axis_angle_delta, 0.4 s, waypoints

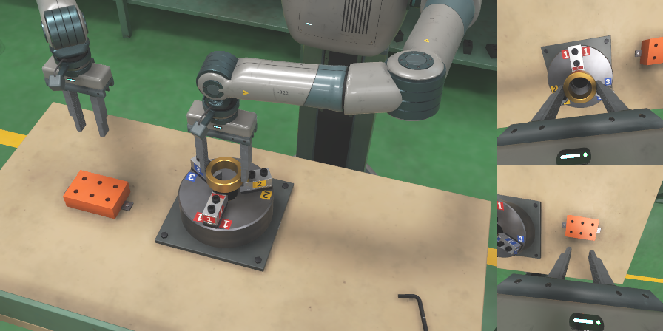R 548 -445 193, 0 0 -100, 0 -100 0, 44. L 549 -144 151, 0 0 -100, -1 -100 0, 79. Base. Camera 1361 171 1137, -63 -20 -75, -30 95 -1

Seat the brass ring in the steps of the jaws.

right position: 0.0 0.0 0.0
left position: -0.2 0.0 -1.5; gripper: 6.9
base: 0.0 0.0 0.0
